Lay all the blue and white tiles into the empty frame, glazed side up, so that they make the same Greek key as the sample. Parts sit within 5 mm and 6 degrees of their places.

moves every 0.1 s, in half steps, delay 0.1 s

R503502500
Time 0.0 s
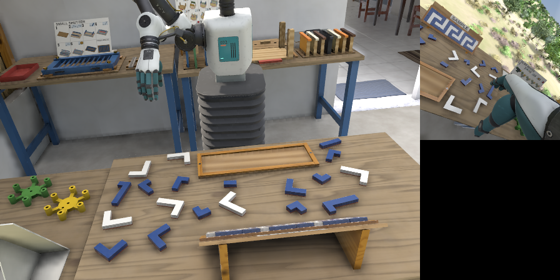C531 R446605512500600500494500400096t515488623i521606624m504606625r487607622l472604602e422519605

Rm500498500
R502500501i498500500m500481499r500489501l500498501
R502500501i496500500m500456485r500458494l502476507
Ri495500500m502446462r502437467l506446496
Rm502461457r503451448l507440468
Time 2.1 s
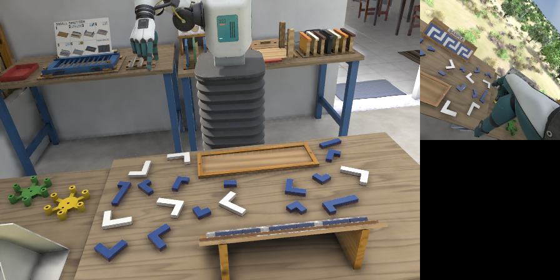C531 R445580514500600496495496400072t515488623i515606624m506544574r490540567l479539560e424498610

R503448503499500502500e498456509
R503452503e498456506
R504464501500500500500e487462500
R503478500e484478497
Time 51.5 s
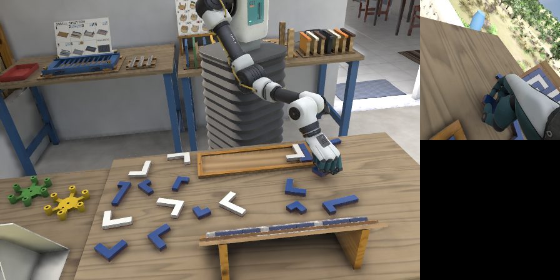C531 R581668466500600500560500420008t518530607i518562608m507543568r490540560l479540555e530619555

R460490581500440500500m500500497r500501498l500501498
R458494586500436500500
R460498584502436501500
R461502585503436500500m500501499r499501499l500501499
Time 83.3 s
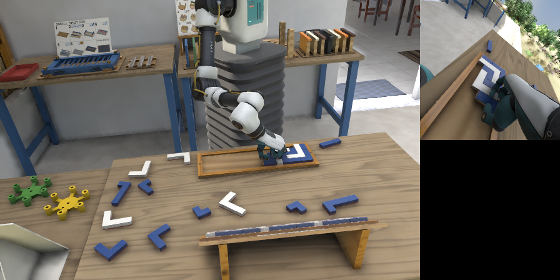C531 R542672491499600503600501505009t519530607i519562608m507545563r490543556l478541551e486627557

Rt499497499i499505500m500499507r500497503l501497503
Rm500498507r500499505l501498505
Rt499500499m499500506r500499504
R502496501i499501500m499500504
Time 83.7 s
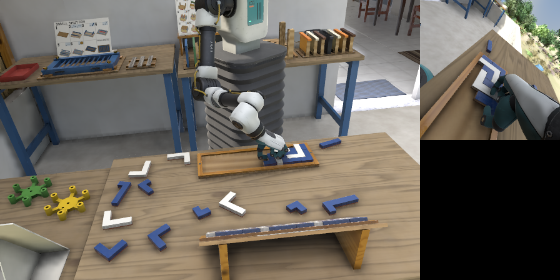C531 R542672491499600503600501504016t518525607i518568608m507544568r490541558l478539553e486627557

R502488501m500500503r500500502l500500502
R502480501i499500500r500500502
R500476503m500500501r500500502l501500502
R502478501r500500502l501500502
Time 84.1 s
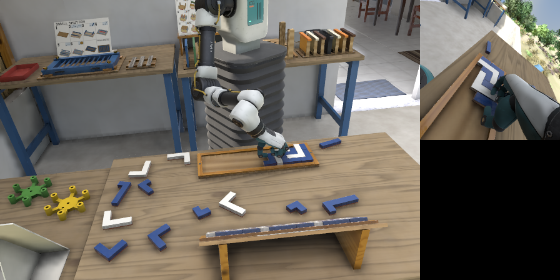C531 R542669491499600503600501504016t518525607i517569608m506543573r490541563l478539557e486627557

R502484501r500500502
R502490501r500500502
hold
hold
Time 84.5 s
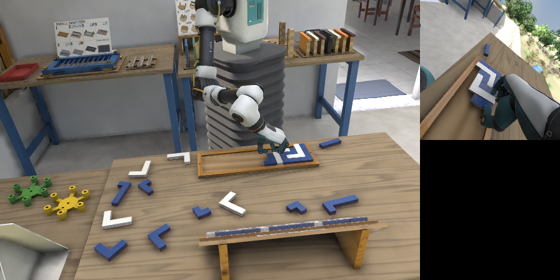C531 R542666491499600503600501504016t518525607i517569608m506543574r490541565l479539559e485627556

hold
B501500504
B504502516
B508503533
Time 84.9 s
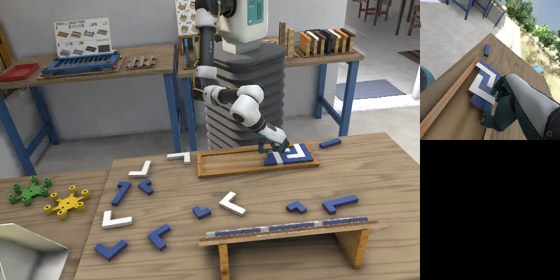C531 R544665491499600503600501505016t518525607i517569608m506543574r490541566l479539559e485627556

B512505548
B515506559
R503502500 B517507564
B516507565
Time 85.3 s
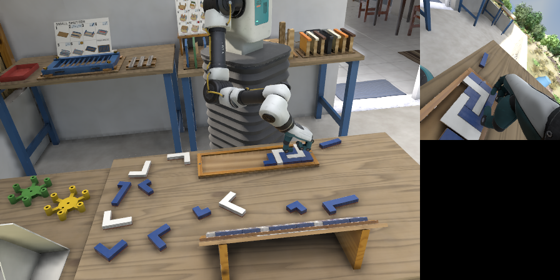C531 R569665491498600503598501521016t518525607i517569608m506543574r490541566l479539559e499627548

B515506561
B512505551
R499500502 B509504536
B505502520
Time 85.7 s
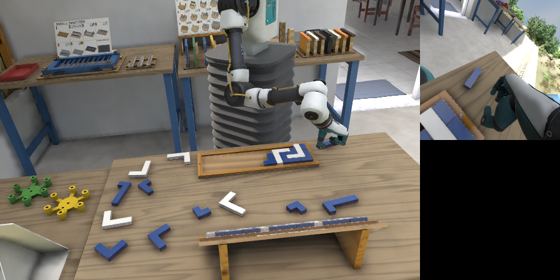C531 R596666496497600503593501537016t518525607i517569608m506543574r490541566l479539559e519627539

hold
hold
hold
hold
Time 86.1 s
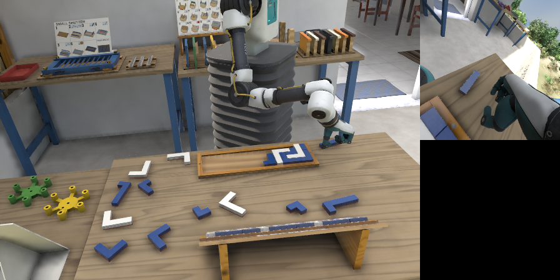C531 R599665497498600503592501539016t518525607i517569608m506543574r490541566l479539559e523627537

hold
R496496483500514500500
R490492460500532500500
R484494436498550499500
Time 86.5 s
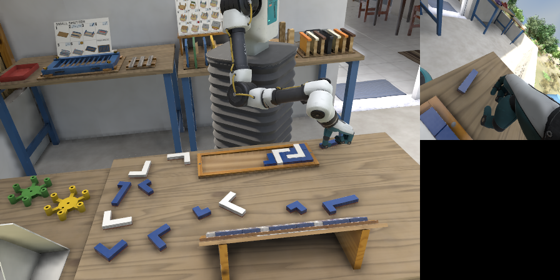C531 R599665495498600503594501535016t518525607i517569608m506543574r490541566l479539559e521626537

R481496421498564499500
R478498412497570500500
R478500412497570500500
R479502411497572500500
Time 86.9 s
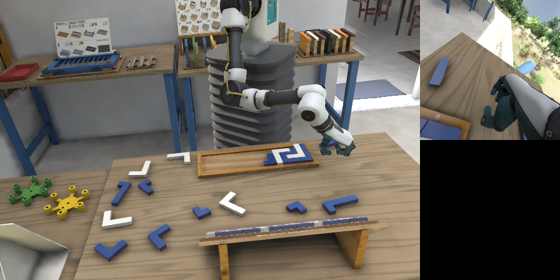C531 R594664477499600503599501486016t518525607i517569608m506543574r490541566l479539559e515624533

R479504411497572500500
R479504411494572500500
R478506412496572502500
R480506412497572500500
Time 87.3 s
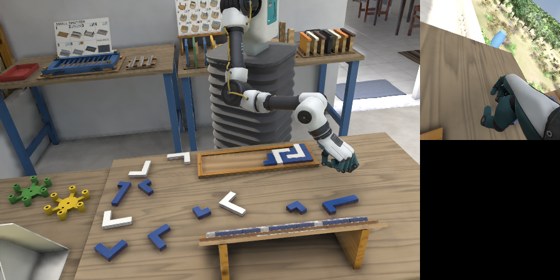C531 R589664457501600502578501437016t518525607i517569608m506543574r490541566l479539559e516623531

R482508413496570502500
R483510422497564503500
R485510435497554503500
R489514454499540502500
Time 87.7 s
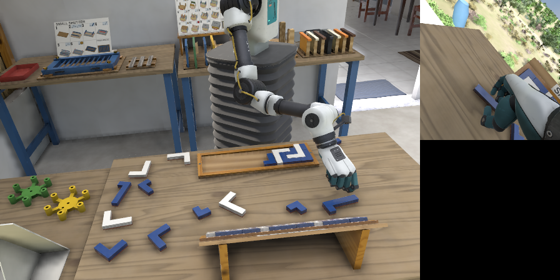C531 R585666441501600501543501410016t518525607i517569608m506543574r490541566l479539559e527620528

R494516474499524502500
R498510490499512502500
R501504498
hold
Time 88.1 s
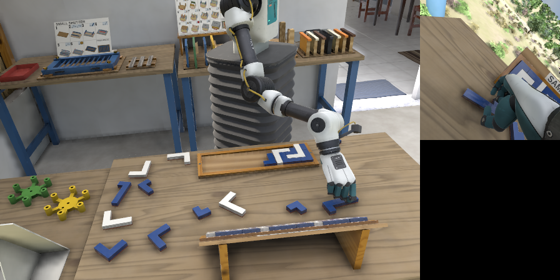C531 R583668433500600501524501403016t518525607i517569608m506543574r490541566l479539559e534617525

hold
R500510503
R500520503
R500526503
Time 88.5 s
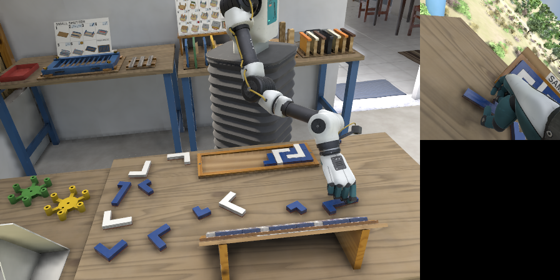C531 R583669433500600500524500403016t518525607i517569608m506543574r490541566l479539559e535617525

R500528503
R502522501
R500514500
R499508502
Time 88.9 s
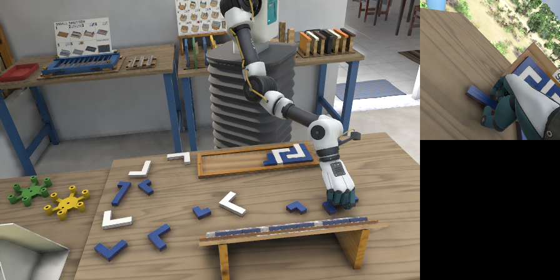C531 R583675433500600500524500403016t518525607i517569608m506543574r490541566l479539559e536617526

hold
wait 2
Rt500505500i501495500
hold
Ri501495500
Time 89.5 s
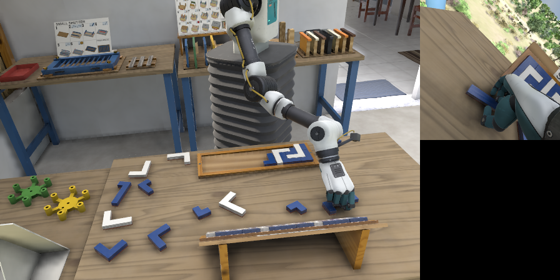C531 R583676433500600500524500403014t518526607i517568608m506543574r490541566l479539559e537617526

Rt499498500i500495500
Ri500495500
Rt500502498i500497498
Rt501508497i501494496m500500497r500500497l500501498
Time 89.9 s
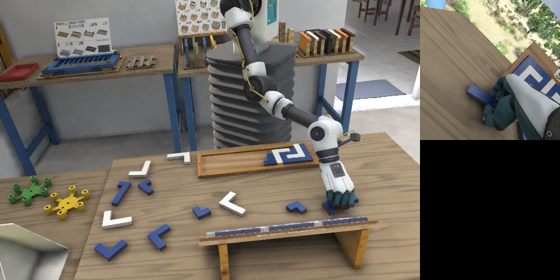C531 R583676433500600500524500403011t517527607i518562609m506543574r490541566l479539559e537617526

Rt501512495i502491494l501500497
R502488501t501509496m500500497r500500497l501500497
R502470501t501511495i502487494m500500497r500500497l501500497
R494456516m500500497
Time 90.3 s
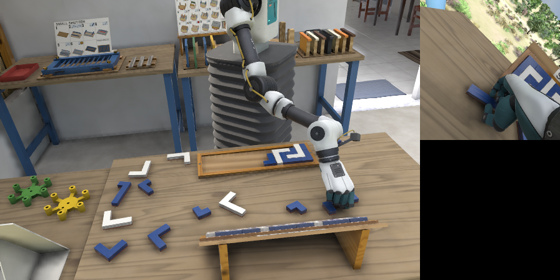C531 R583675433500600500524500403008t518530606i518562608m506543571r490541563l479539557e536617526

R481454541498502499500m500500497r500500497l500500498
R469464573500504500500m500500497l500500498
R459478597500506500500m500500497r500501497l500501498
R452490612500508500500
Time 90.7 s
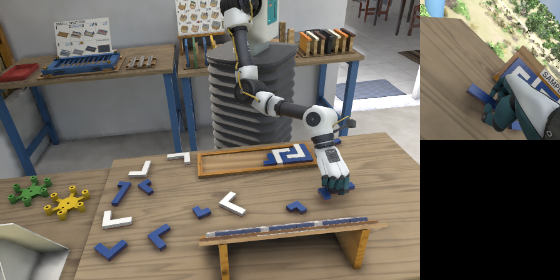C531 R580666441500600500522500402008t518530607i518562608m506544567r490541559l479539554e526622530

R447496623502508501500m500501498r500501498l500501499
R445498629502508501500
R445500629500510500500
R444504631502510501500m500501499r499501499l500501499
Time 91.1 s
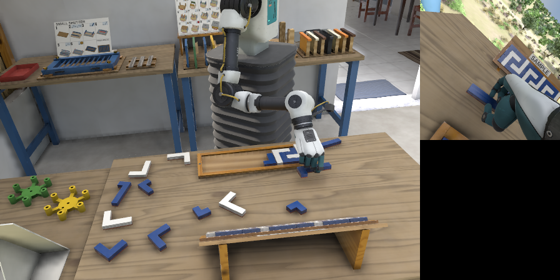C531 R569664467500600499516499401008t518530607i518562608m506544564r490542557l479540552e505629545

R445506632503508500500
R447506626503508500500
R452510614502508501500
R461514595500506500500
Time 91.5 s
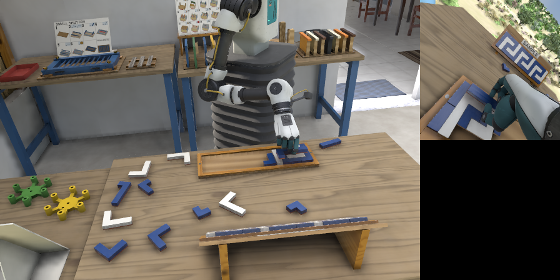C531 R558664491500600499511499401009t518530607i518562608m506545563r490542556l478541551e491630568

R474518564500504500500
R486520538
R494514516502502501500
hold
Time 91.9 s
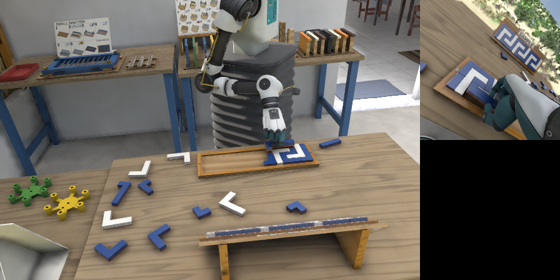C531 R550667508500600499506499400009t518530607i518562608m506545563r490542556l478541551e488629587

R502502501
hold
Rt499511494i503487493r500501499
hold
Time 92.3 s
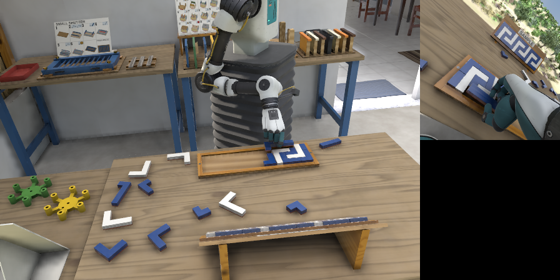C531 R550668510500600499506499400009t518530607i518562608m506545563r490542556l478541551e489629588

hold
hold
hold
R504502501
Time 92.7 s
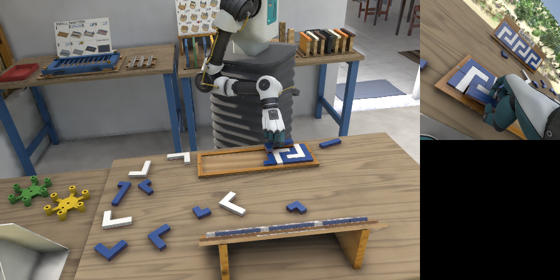C531 R550668510500600500506500400008t517530607i520562609m506545563r490543556l478542551e489629588

hold
hold
R502500501
hold
R502500501502506501500
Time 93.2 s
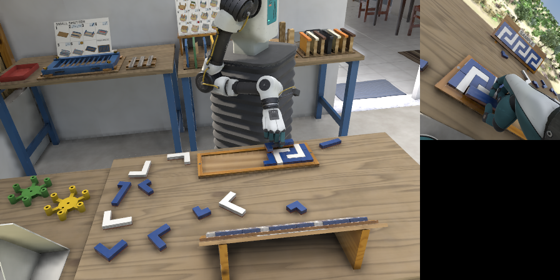C531 R550668510500600500506500400008t517530607i520562609m506545563r490543556l478542551e489629588

R502502501506514502500
R503502500504512501500
R503502500502506501500
R502504501
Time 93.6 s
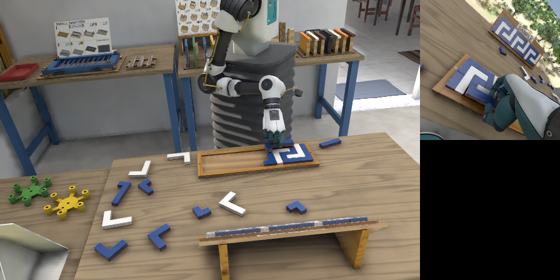C531 R550668510499600502499502400008t517530607i520562609m506545563r490543556l478542551e492630587

R502508501
R502510501
R502510501
R501510498
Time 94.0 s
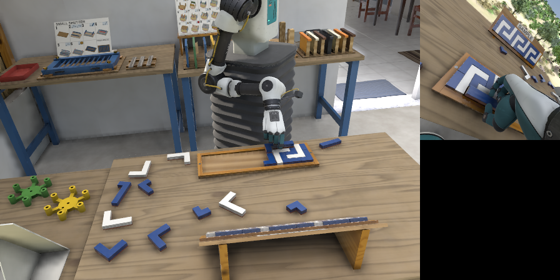C531 R550670510499600502498502400008t517530607i520562609m506545563r490543556l478542551e492630587

R503506497
R503504497
R501506498
R503508500
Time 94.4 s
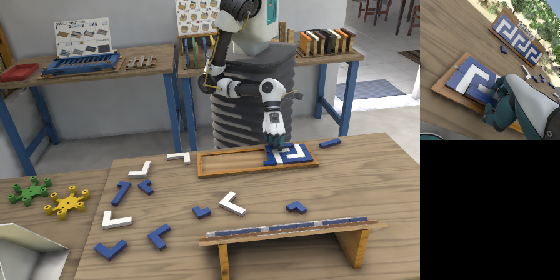C531 R550671509499600502498502400008t517530607i520562609m506545563r490543556l478542551e492630587

hold
R503502500t502510495i501488493
R502502501
hold
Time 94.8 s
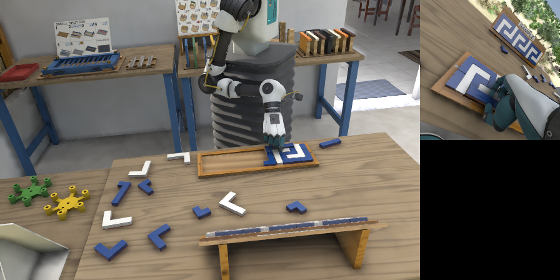C531 R550672509499600502498502400008t517530607i520562609m506545563r490543556l478542551e492630587

hold
hold
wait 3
R501500498
hold
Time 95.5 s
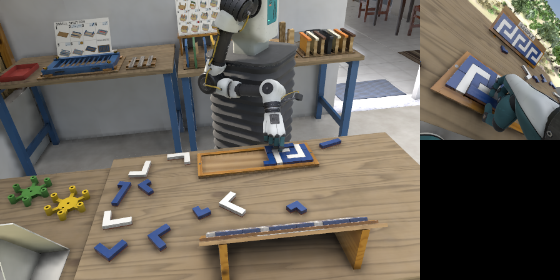C531 R550672509499600502498502400008t518530607i520562609m506545563r490543556l478542551e492630587

hold
hold
R501502498
hold
R502500501
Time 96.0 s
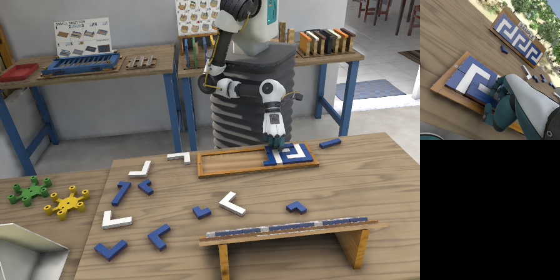C531 R550672509499600502498502400008t518530607i520562609m506545563r490543556l478542551e492630586

hold
hold
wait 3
R503502500t501509495i500489494
Rt501503498i500496498
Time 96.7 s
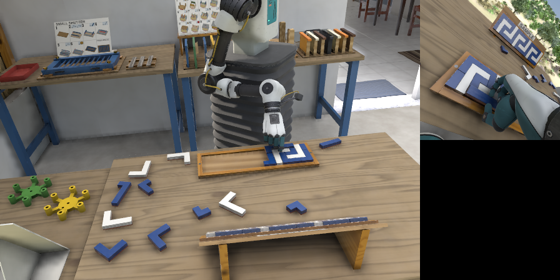C531 R550672509499600502498502400008t518530607i520562609m506545563r490543556l478542551e492630586

Rt500499500i500501500
Rt501497500i501503500
Rt500495500i501505500
R502502501i499507500m500499504r500499502l501498502
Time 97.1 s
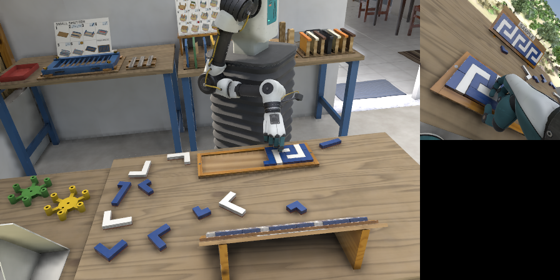C531 R550672509499600502498502400010t518529607i519563608m506545563r490543556l478542551e492630586

Ri498504499m500498507r500498506l500498505
Ri499502499m500498508r500499504l501498505
Rt500500499i499500499m500500506r500497504l500500502
R502494501i499500500m500500504r500498504l500500502
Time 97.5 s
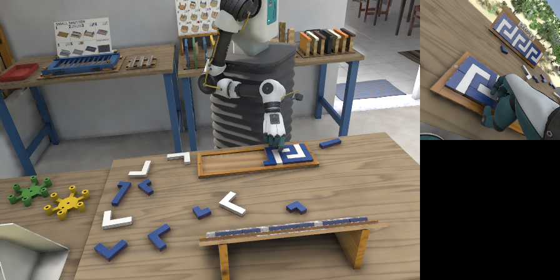C531 R550672509499600502498502400016t518525607i518569608m506543571r490541561l479539556e492630586

R502484501l501499502
R502478501l501499503
R502476501r500501502
R502482501
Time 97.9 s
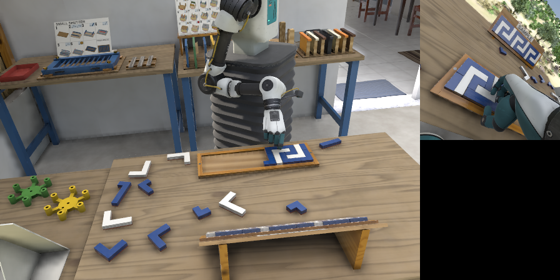C531 R550668509499600502498502400016t518525606i517569608m506543574r490539565l479538558e492630586

R502486501l500501501
hold
hold
hold
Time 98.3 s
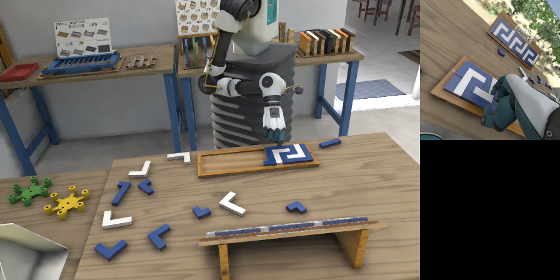C531 R550665509499600502498502400016t518525606i517569608m506543574r490540566l479539559e492630585

B500499499
B499496496
B497491491
B495485485
B493479480
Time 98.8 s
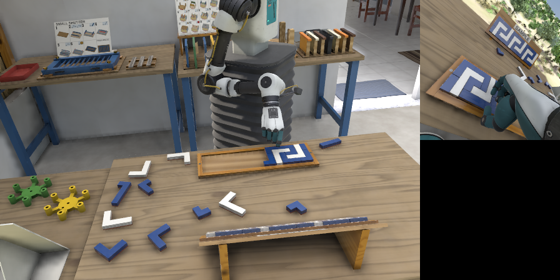C531 R548665508499600502497502400016t518525606i517569608m506543574r490540566l479539559e490630585

B492475476
B491471471
B489468468
B488464465
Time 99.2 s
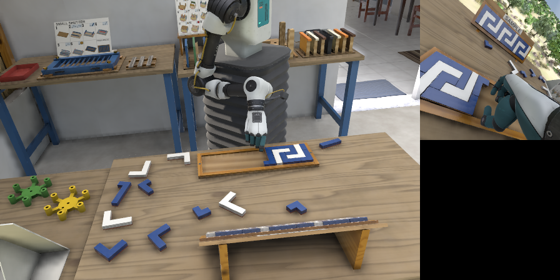C531 R531665501499600502490502401016t518525606i517569608m506543574r490540566l479539559e479630582

B487461462
B486459459
B486458458
R502500501 B485458457
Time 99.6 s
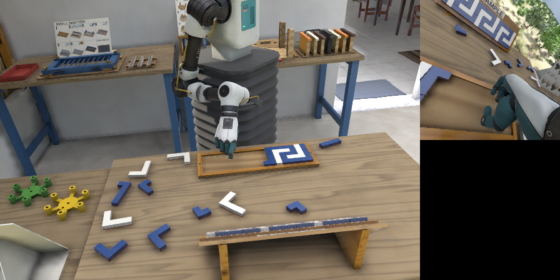C531 R503665493499600503478502402016t518525606i517569608m506543574r490540566l479539559e461630580

B485457457
B485458458
B486459459
R504502501500500500500 B487460460
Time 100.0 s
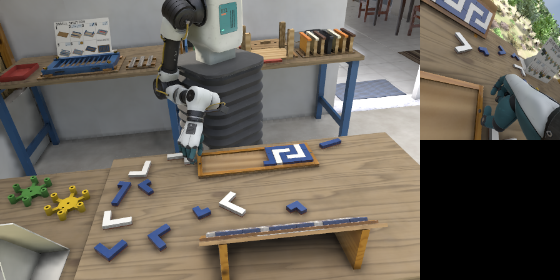C531 R471665489500600503466502406016t518525606i517569608m506543574r490540566l479539559e441630580

B488463462
B488466466
B490469470
R502500501 B491473474
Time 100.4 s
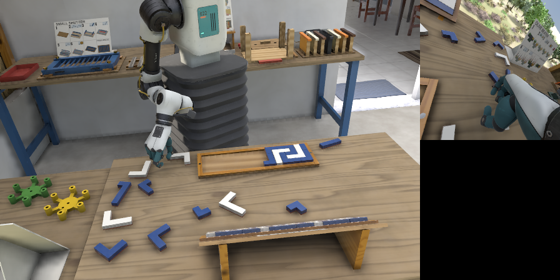C531 R443666488500600503455503411016t518525606i517569608m506543574r490540566l479539559e424630583

B493478477
B495483482
B496488488
B498493493
